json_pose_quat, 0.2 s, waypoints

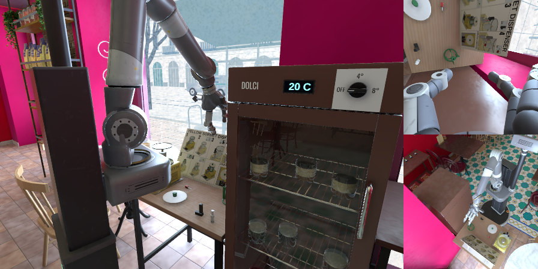R 541 118 405, 41 10 -91, 88 22 42, 77, tips 0 -52 176, 30 123 159, 0 49 178, -30 123 159. Base. Camera -171 -650 639, 60 76 -26, 78 -62 -1
{"arm": {"position": [0.541, 0.118, 0.405], "rotation": [0.133, 0.602, 0.769, 0.170], "gripper": 0.077, "thumb": [0.000, -0.052, 0.176], "index": [0.030, 0.123, 0.159], "middle": [0.000, 0.049, 0.178], "ring": [-0.030, 0.123, 0.159]}, "base": [0.000, 0.000, 0.000]}

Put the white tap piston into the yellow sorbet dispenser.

{"arm": {"position": [0.534, 0.117, 0.379], "rotation": [0.133, 0.603, 0.768, 0.170], "index": [0.030, 0.126, 0.156], "middle": [0.000, 0.049, 0.179], "ring": [-0.030, 0.126, 0.156]}}
